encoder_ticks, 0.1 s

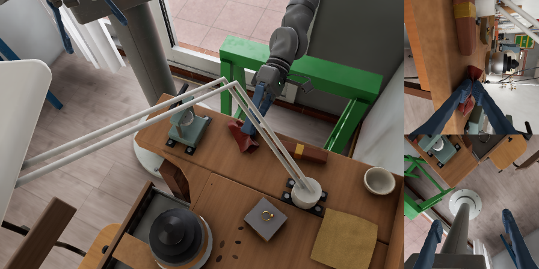R joints 111 33 -74 124 -104 127 -140, 327 -94 241, 0 0 -100, 20 -98 0, 124. L joints 63 65 -86 109 -64 7 31, 598 170 22, 60 -73 -33, 7 -37 93, 2. Camera 952 -9 731, -48 8 -87, 36 93 -11
3309,2429,1207,3464,860,3490,460,124,2763,2783,1071,3283,1321,2125,2399,2

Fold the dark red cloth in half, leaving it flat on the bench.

3309,2429,1207,3464,860,3490,460,124,2763,2784,1070,3283,1321,2125,2400,0
